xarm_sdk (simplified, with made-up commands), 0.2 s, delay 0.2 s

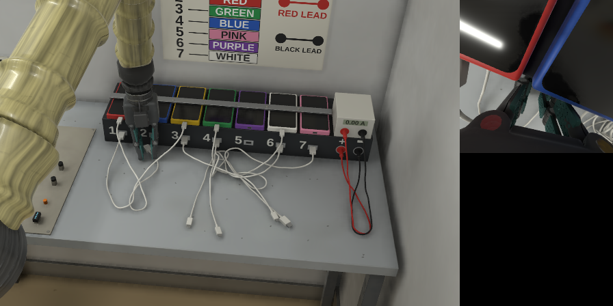R 766 -70 22, -6 -10 -99, 46 -89 6, 21. Base. Camera -232 -666 974, 72 27 -64, 37 -93 3
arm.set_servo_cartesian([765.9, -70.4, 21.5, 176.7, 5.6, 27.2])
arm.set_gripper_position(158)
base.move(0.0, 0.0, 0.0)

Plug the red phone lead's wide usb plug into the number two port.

arm.set_servo_cartesian([750.8, -81.9, 22.2, 178.3, 5.9, 26.9])
arm.set_gripper_position(1)
base.move(0.1, 0.0, 0.0)
